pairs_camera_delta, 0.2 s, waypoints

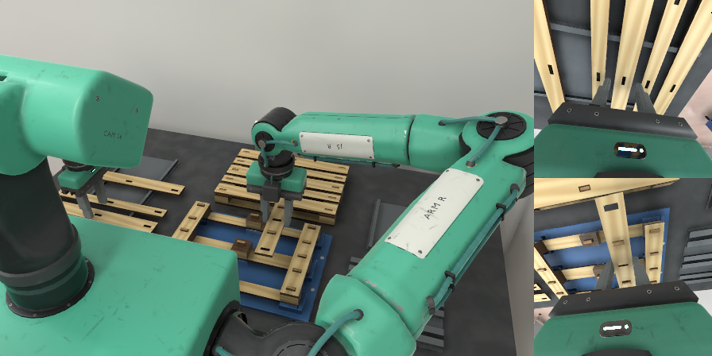R 21 82 951, 2 80 60, 96 15 -23, 35. L -403 65 1068, 2 80 60, -31 58 -75, 45. Base. Camera 731, -1 -80 -60

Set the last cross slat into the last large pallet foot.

R: position x=-48 y=+13 z=-11 rotation rx=+0.0 ry=+0.9 rz=+0.5 grip=-35 | L: position x=+0 y=+0 z=+0 | base forward=+0 left=+0 turn_left=+0.0
